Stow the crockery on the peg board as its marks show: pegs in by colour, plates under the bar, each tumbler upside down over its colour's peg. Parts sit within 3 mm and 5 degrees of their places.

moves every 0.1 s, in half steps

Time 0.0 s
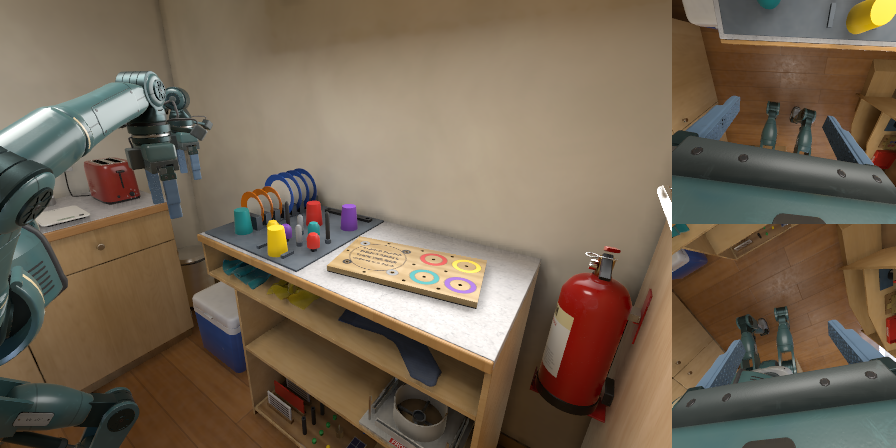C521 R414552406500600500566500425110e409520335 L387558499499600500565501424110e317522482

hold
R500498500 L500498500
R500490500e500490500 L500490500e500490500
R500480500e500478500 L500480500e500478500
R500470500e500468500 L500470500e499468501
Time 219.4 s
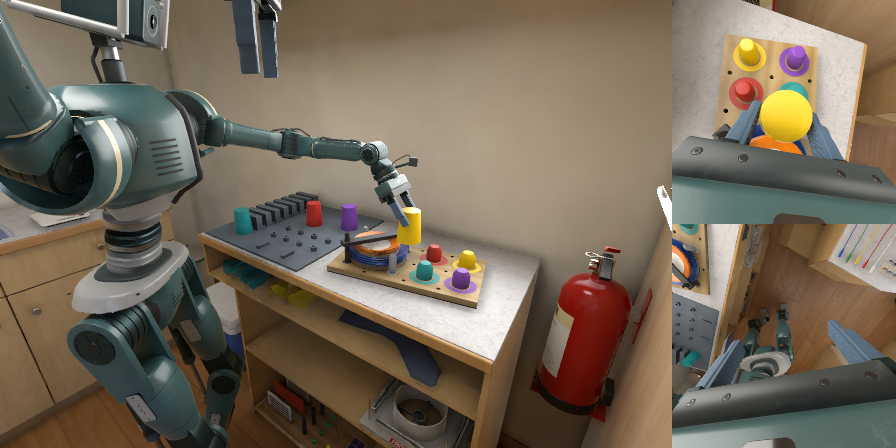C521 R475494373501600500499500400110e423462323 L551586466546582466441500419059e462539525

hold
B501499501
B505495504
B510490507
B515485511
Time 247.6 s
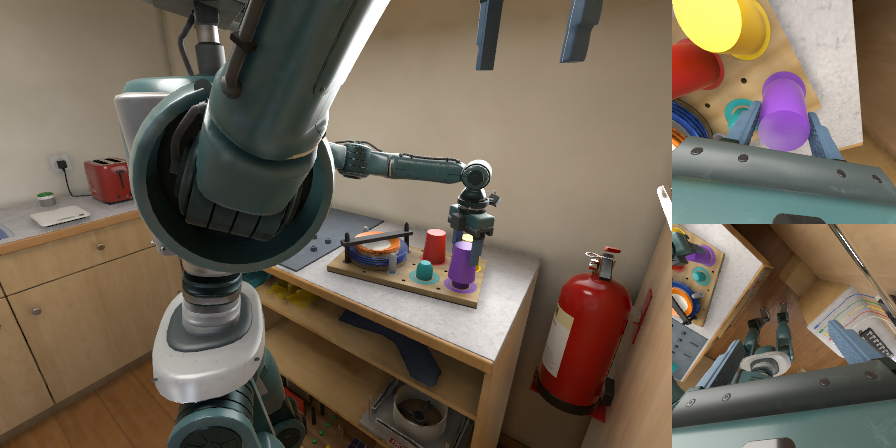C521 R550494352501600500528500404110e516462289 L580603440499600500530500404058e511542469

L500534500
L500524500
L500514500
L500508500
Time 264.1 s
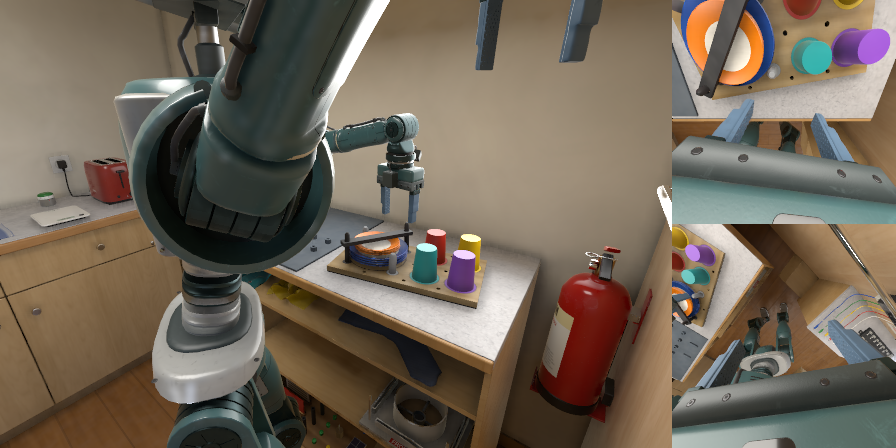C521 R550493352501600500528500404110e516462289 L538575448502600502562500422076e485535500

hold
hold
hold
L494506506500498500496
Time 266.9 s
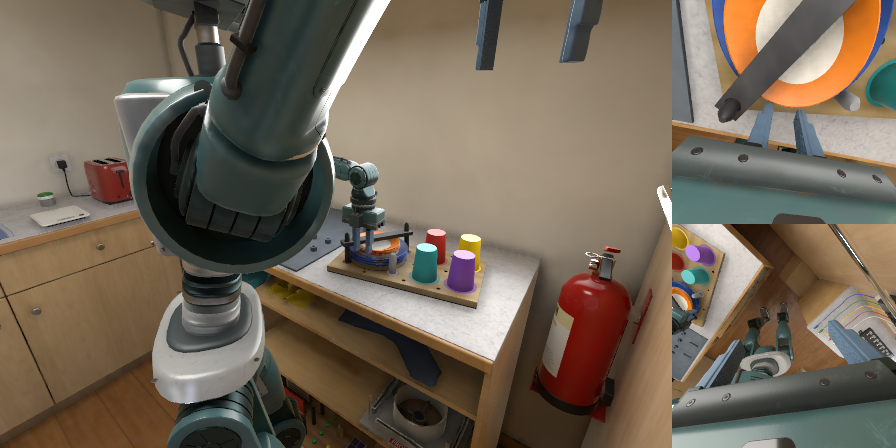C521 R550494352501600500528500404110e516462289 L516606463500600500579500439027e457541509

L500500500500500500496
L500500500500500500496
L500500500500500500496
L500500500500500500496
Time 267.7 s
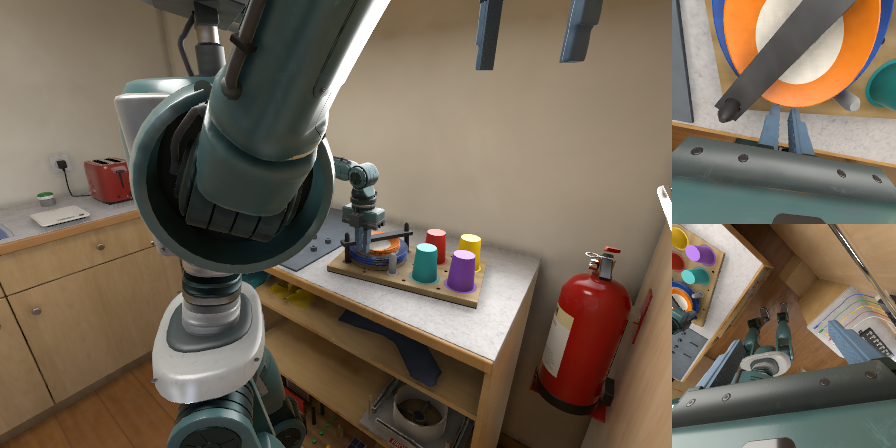C521 R550494352501600500528500404110e516462289 L516606463500600500579500439012e457541509

L500500500500500500497
L500500500500500500497
hold
L500500500500500500497
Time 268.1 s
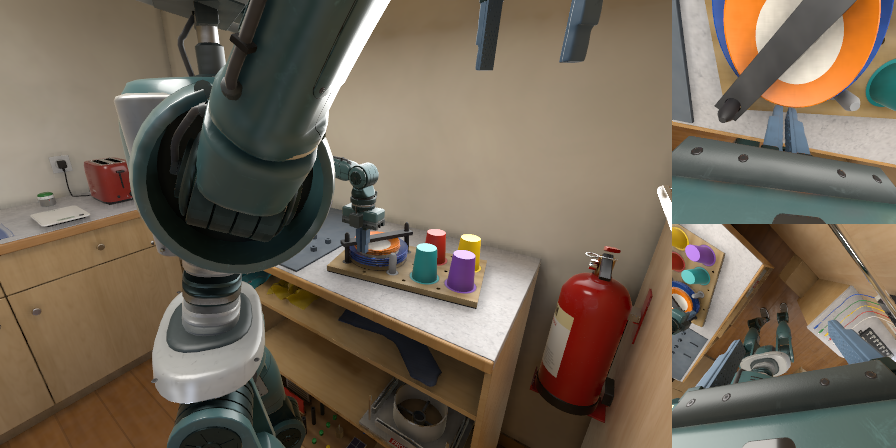C521 R550494352501600500528500404110e516462289 L516606463500600500579500439001e457541509

L499504499
L499508499
L499514499
L500516500
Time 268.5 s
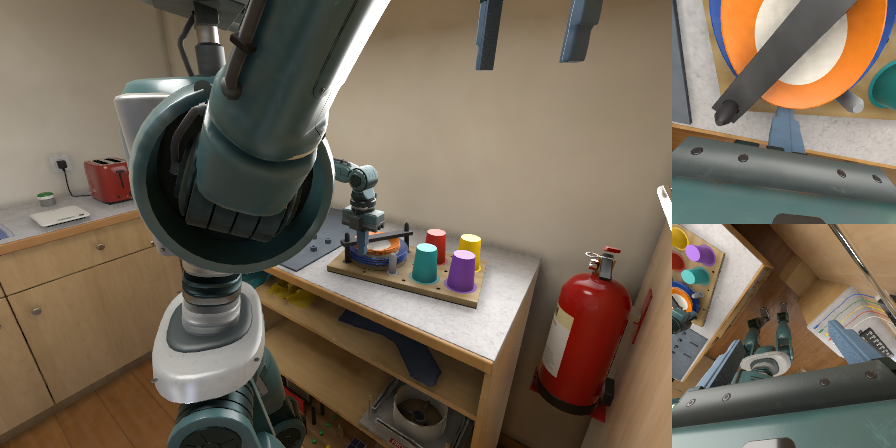C521 R550494352501600500528500404110e516462289 L516608463500600500580500439000e457541509

L501514501
L503508503
L504504504
L507502507
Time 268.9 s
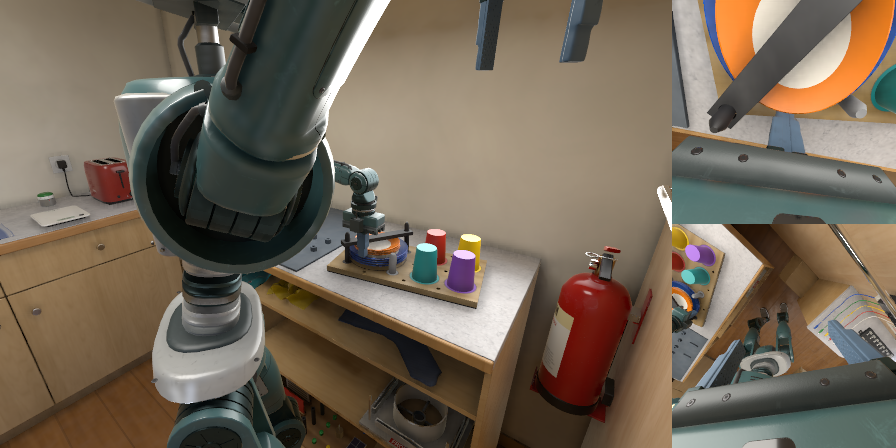C521 R550494351501600500528500404110e516462289 L516610464500600500579500439000e457542508

L508500509
L507500507
L506500506
L503500506
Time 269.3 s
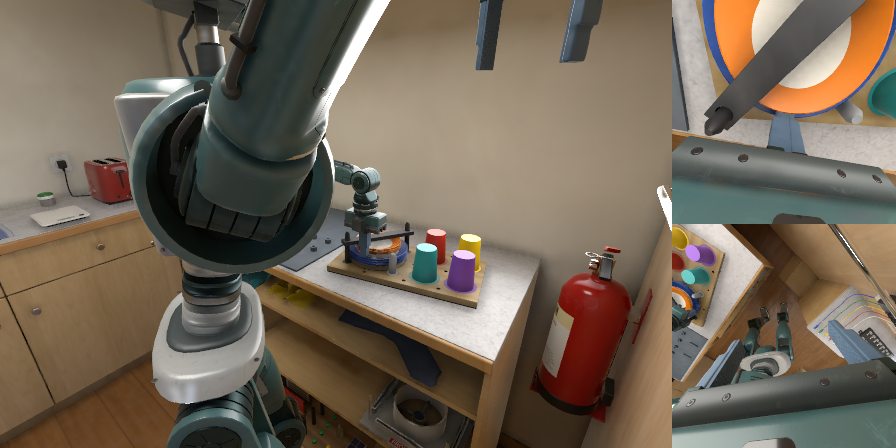C521 R550494351501600500528500404110e516462289 L518610465500600500579500439000e458542508

hold
L503500503
hold
L501500501
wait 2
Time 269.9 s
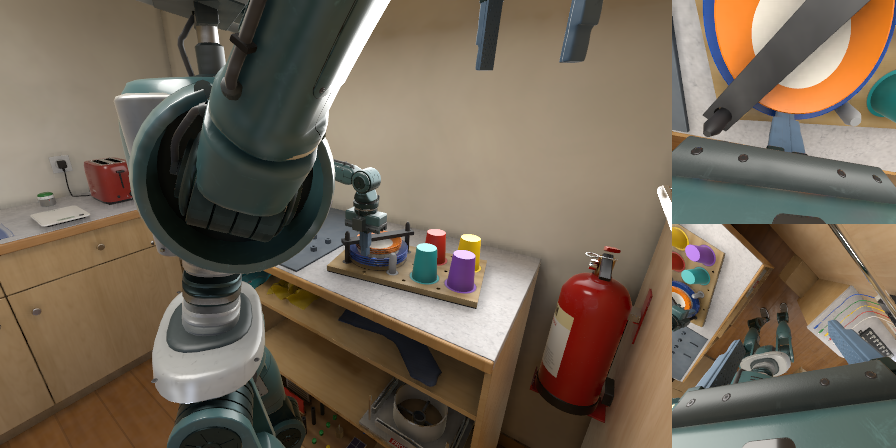C521 R550494352501600500528500404110e516462289 L518610466500600500579500439000e458542508

L499498499
L497496497
L496490496501500499500
L494482494
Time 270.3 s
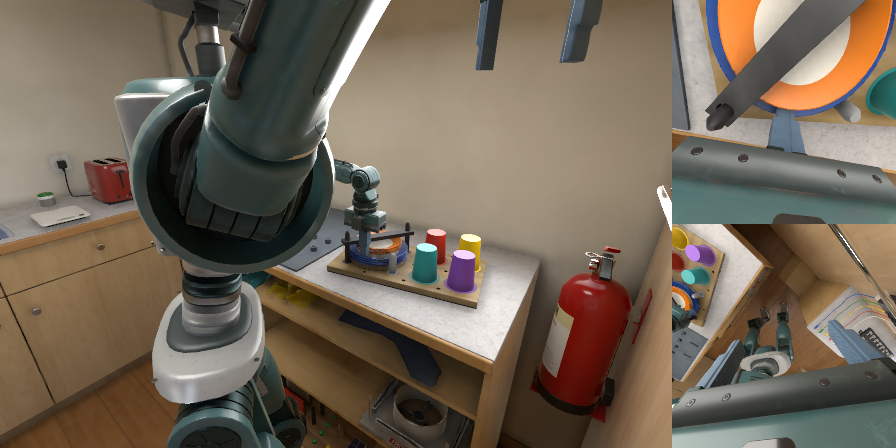C521 R550494352501600500528500404110e516462289 L518609465500600500580500439000e457542508

L494468494
L497456497
L501456507501506501500
L504464513500512500500
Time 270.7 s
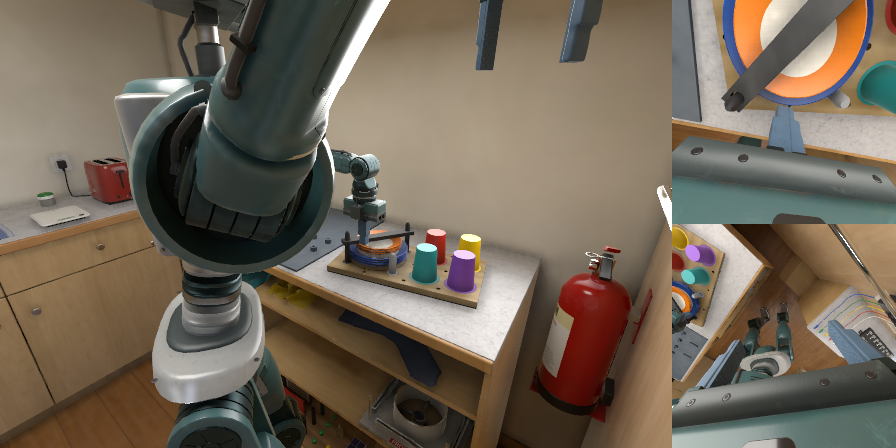C521 R550494351501600500528500404110e516462289 L517600466500600501578501437000e457539509

L508478520500522500500e497480506
L511490529500530500500
L512498533500534500500
L511500534500536500500
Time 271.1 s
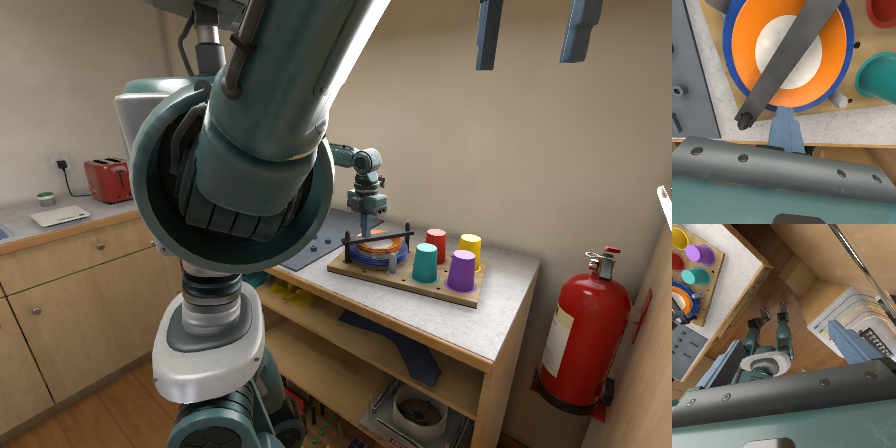C521 R550494352501600500528500404110e516462289 L519598471500600500562500422000e456536510

L511500534500536500500
L512500533500536500500
L512500533500534500500
L511500531500532500500
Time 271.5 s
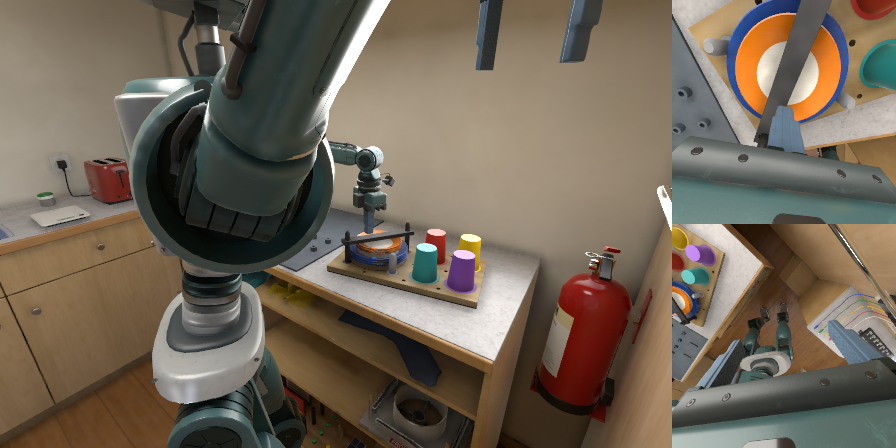C521 R550494352501600500528500404110e516462289 L521598478500600500543500410000e455535511

L508500523501524499500
L504500513501514499500
L503500506500506500500
hold
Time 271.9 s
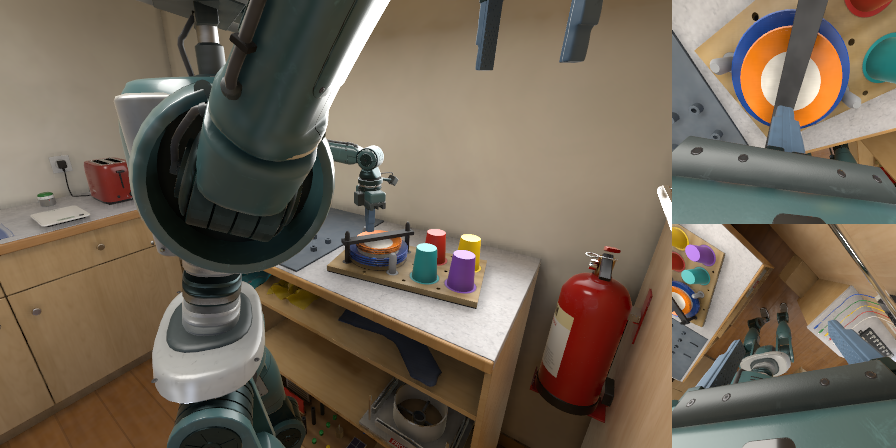C521 R550494351501600500528500404110e516462289 L523598481501600500531500405000e454534511

L500500500
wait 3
L500500500500500500540
L500500500500500500540
L500500500500500500540
L500500500500500500540
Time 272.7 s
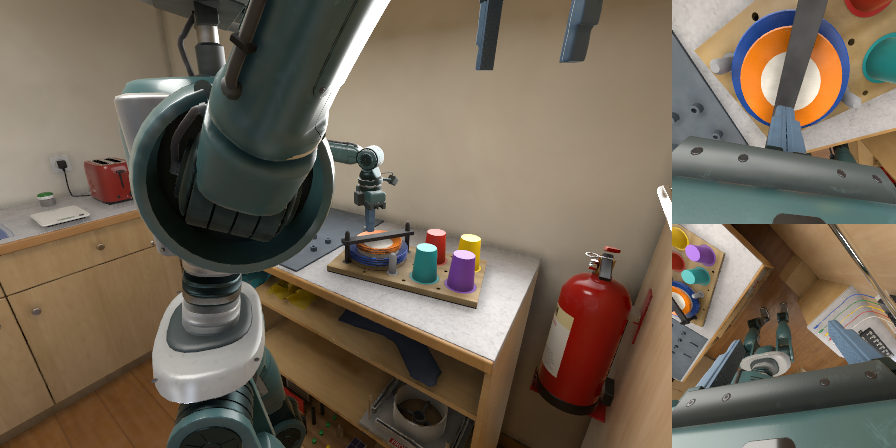C521 R550494352501600500528500404110e516462289 L523598481501600500531500405000e454534511

L500500500500500500540
L500500500500500500535
hold
hold
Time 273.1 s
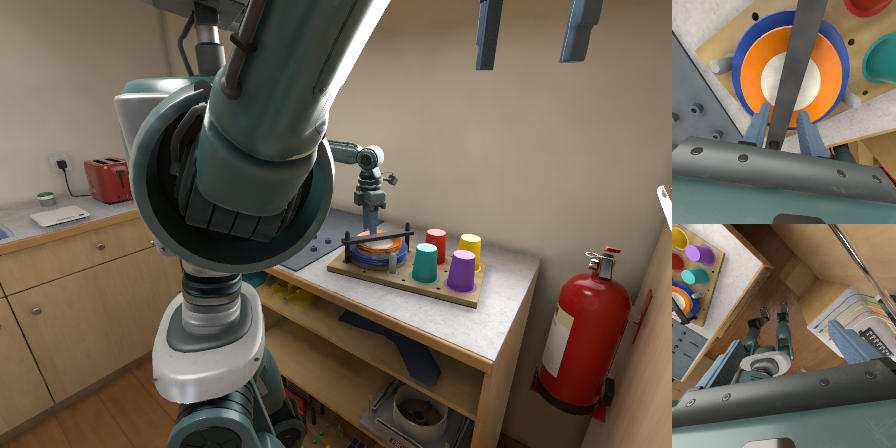C521 R550494352501600500528500404110e516462289 L523598481501600500531500405040e454534511

hold
hold
L500504500
L500508500500502500500
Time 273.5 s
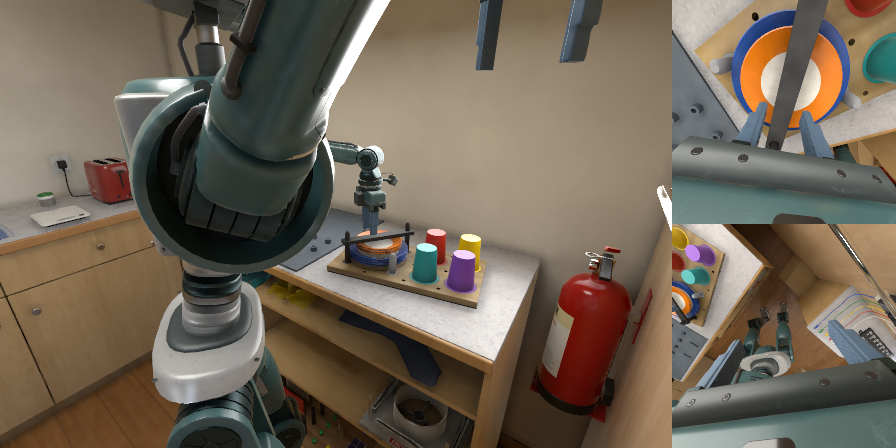C521 R550494352501600500528500404110e516462289 L523598481501600500531500405043e454534511

L499516499
L499522499500502503500
L500524500
L503520500
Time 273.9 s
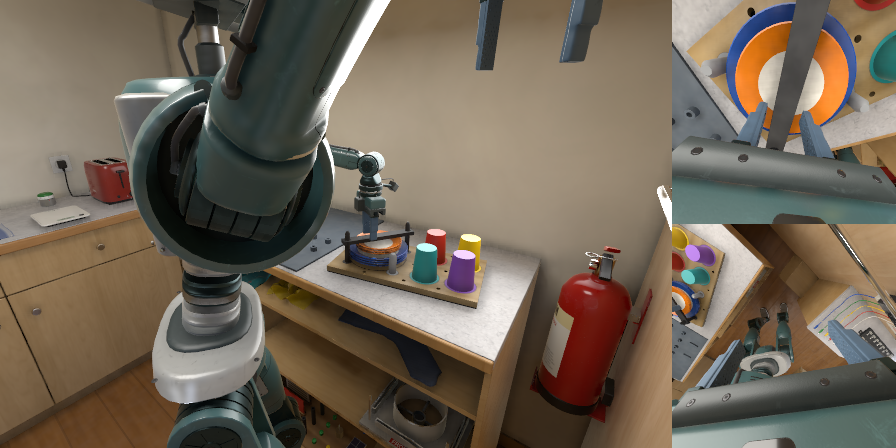C521 R550494352501600500528500404110e516462289 L523603481499600500530500405043e455536510

L501516501
L500512500
hold
L500502500
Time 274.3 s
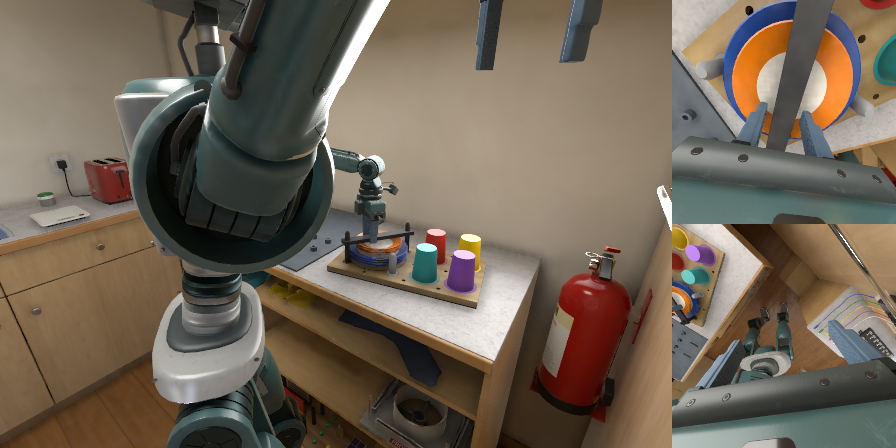C521 R550494352501600500528500404110e516462289 L523605481499600500530500405043e455537510

hold
L500500500
hold
L500500500500500500460
L500500500500500500460
L500500500500500500461
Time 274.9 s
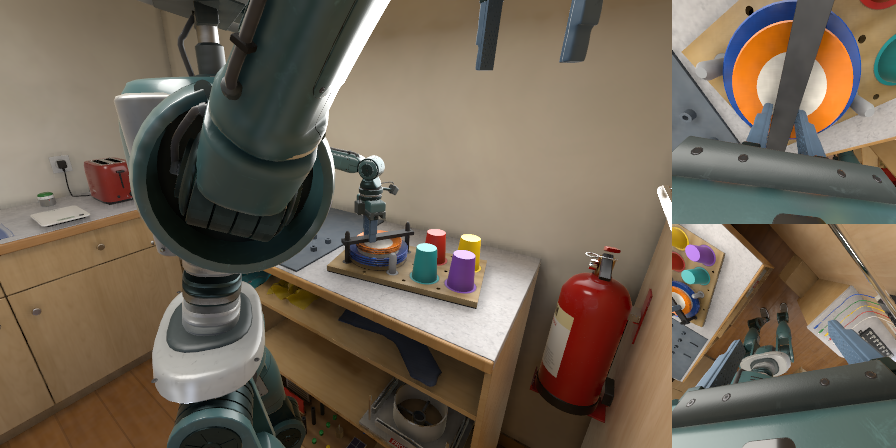C521 R550494352501600500528500404110e516462289 L523605481499600500530500405028e455537510

hold
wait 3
L500498500
L501496499
L500494497
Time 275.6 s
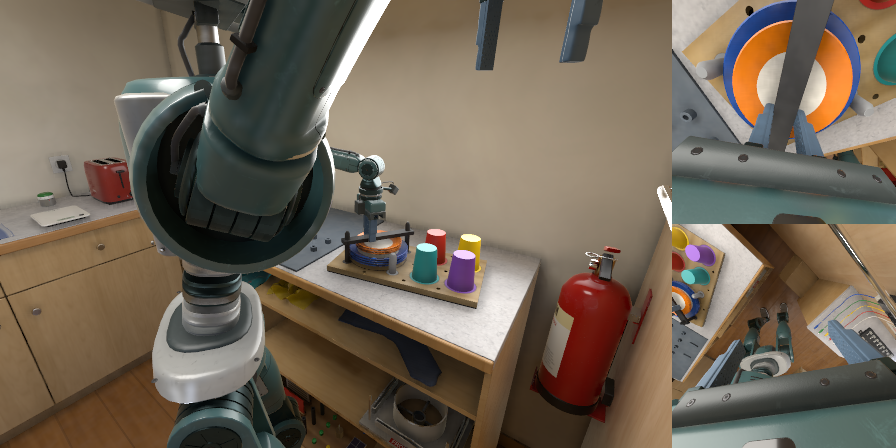C521 R550494352501600500528500404110e516462289 L523605481499600500530500405027e455537510

L499496496
L499498496500502500500
L499500496
L499502496
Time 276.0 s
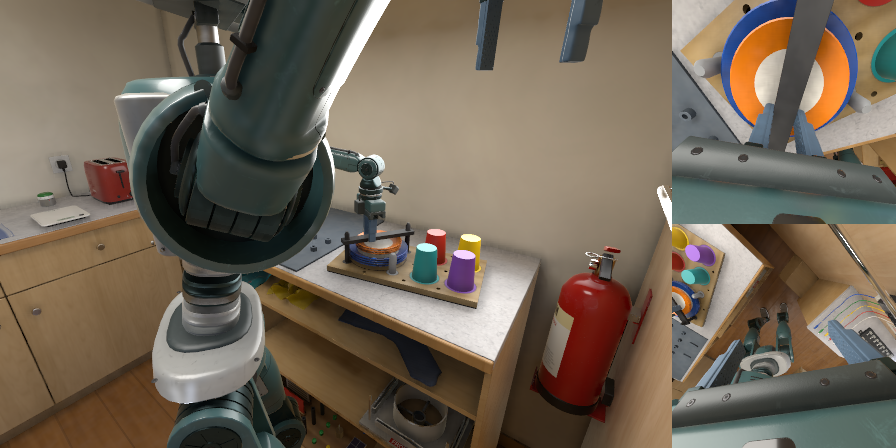C521 R550494352501600500528500404110e516462289 L522604480499600500529500404027e455537510

L499504499
hold
L500502500
hold
hold
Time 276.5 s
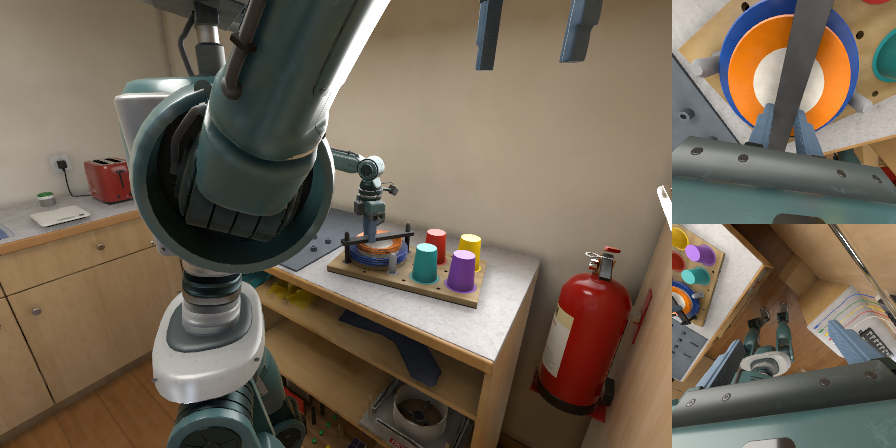C521 R550494352501600500528500404110e516462289 L522605480499600500529500404027e455537510

hold
L500500500501502499519
hold
L500500500500500500500
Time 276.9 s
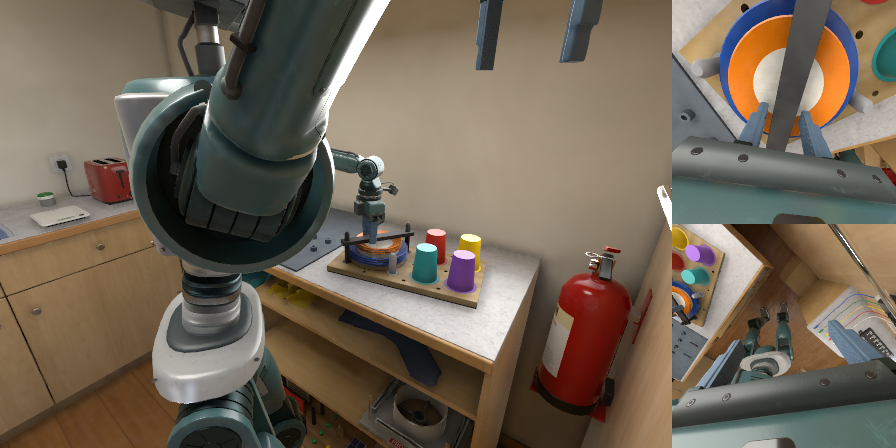C521 R550494352501600500528500404110e516462289 L522605480500600501528501404045e455537510

hold
L500496500
L500490500
L500476500
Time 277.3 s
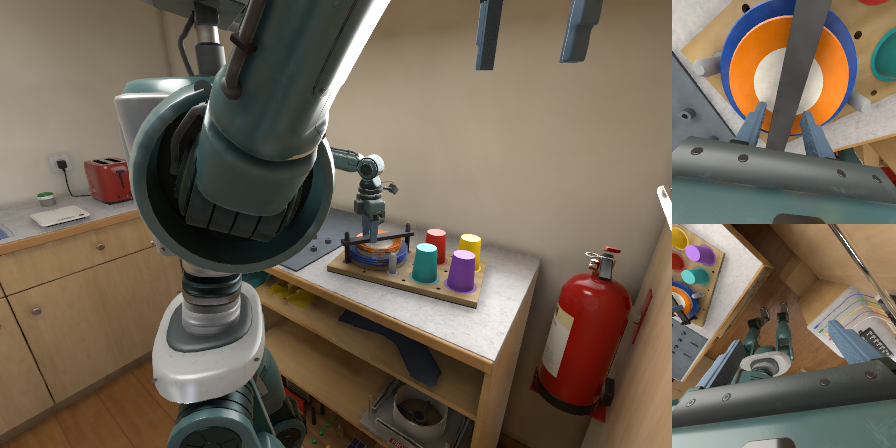C521 R550494352501600500528500404110e516462289 L522604480500600500529500404046e455537510

L500462500
L500448500
L497440500
L490436496
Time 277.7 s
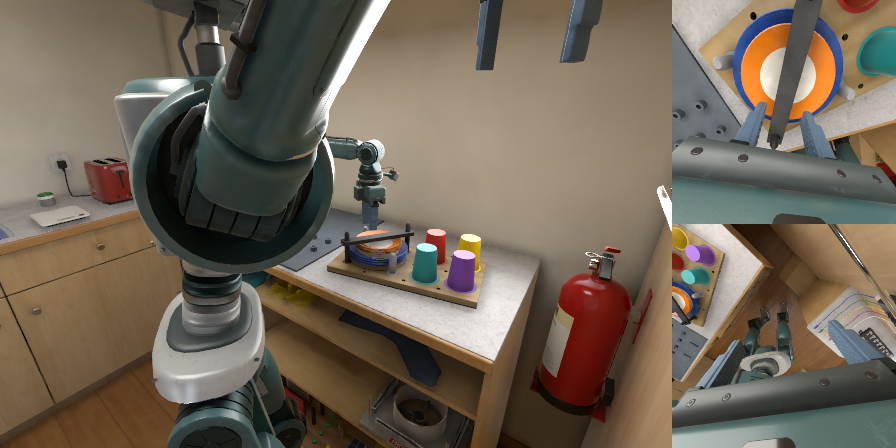C521 R550494352501600500528500404110e516462289 L522592480500600501529501404046e454534511

L482436490
L469440482
L457444475
L450448471
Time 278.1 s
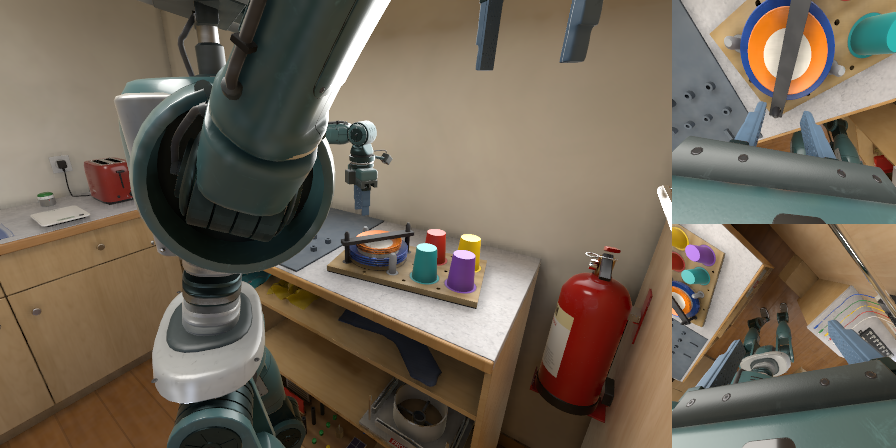C521 R550494352501600500528500404110e516462289 L515580476500600501529501404046e450529512

L452454471
L462466478
L475478485
L486486491
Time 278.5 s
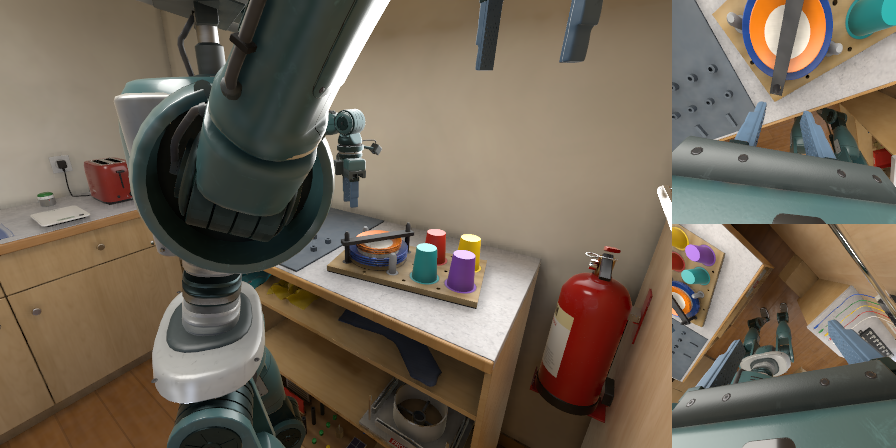C521 R550494352501600500528500404110e516462289 L508573471500600501529501404046e446526512

hold
hold
hold
hold
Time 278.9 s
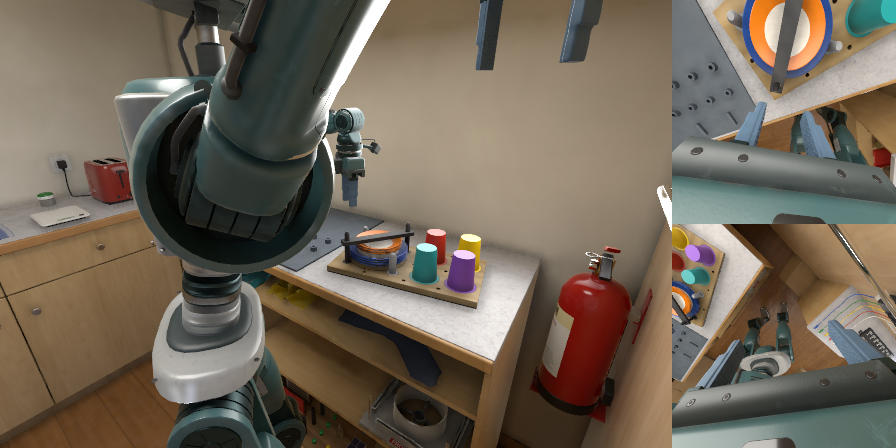C521 R550494352501600500528500404110e516462289 L507572471500600500529501404046e446526512

hold
hold
hold
hold
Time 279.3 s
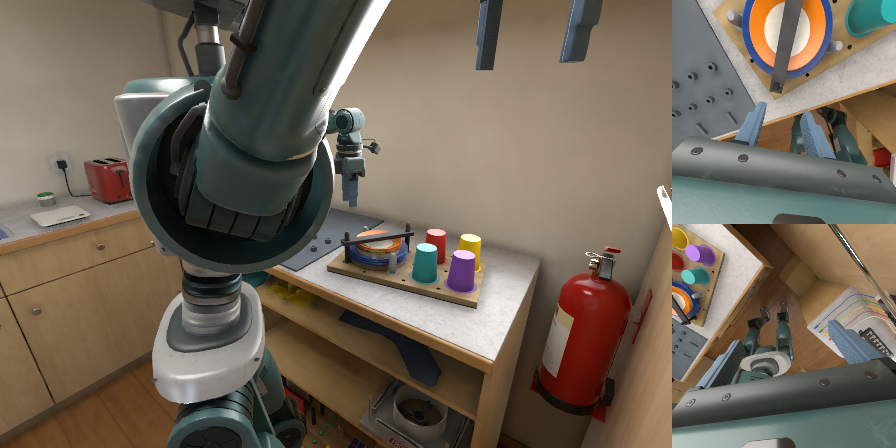C521 R550494352501600500528500404110e516462289 L507572471500600500529501404046e446526512

done
